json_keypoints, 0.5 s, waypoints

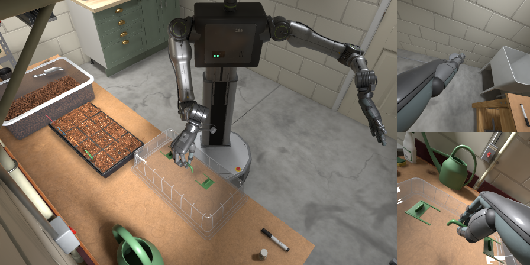R 699 -231 1028, 16 3 -99, 70 -70 9, 5, tips 18 39 148, 25 61 149, 5 62 148, -15 60 146, -33 60 130. L 629 562 1139, 51 -55 -67, -44 -83 35, 33, tips 67 -124 89, 31 -166 121, 5 -182 121, -21 -172 116, -48 -146 102. Camera 1492 -208 2075, -69 3 -73, 3 100 1
{"right": {"points": [679.6, -234.7, 1146.4, 689.9, -222.0, 1026.9, 707.2, -239.3, 1029.1], "thumb": [17.9, 39.2, 147.6], "index": [24.8, 61.0, 149.3], "middle": [4.8, 61.9, 147.7], "ring": [-15.3, 60.4, 145.8], "little": [-33.1, 60.3, 130.1]}, "left": {"points": [567.7, 627.4, 1218.9, 616.9, 539.7, 1148.3, 640.2, 583.6, 1129.9], "thumb": [66.6, -123.5, 88.6], "index": [31.2, -166.2, 121.0], "middle": [5.3, -182.4, 121.4], "ring": [-20.8, -172.4, 116.2], "little": [-47.6, -146.3, 101.7]}}

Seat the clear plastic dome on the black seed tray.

{"right": {"points": [715.5, -198.0, 1146.9, 727.4, -186.9, 1027.6, 741.5, -201.0, 1029.4], "thumb": [18.9, 53.6, 143.7], "index": [24.2, 51.0, 145.4], "middle": [4.9, 59.1, 147.2], "ring": [-14.3, 55.7, 143.9], "little": [-33.0, 60.2, 130.0]}, "left": {"points": [567.4, 627.2, 1219.0, 616.7, 539.4, 1148.5, 640.2, 583.7, 1130.0], "thumb": [66.4, -123.6, 88.5], "index": [31.9, -169.4, 116.7], "middle": [4.8, -182.3, 120.8], "ring": [-21.0, -172.6, 116.0]}}
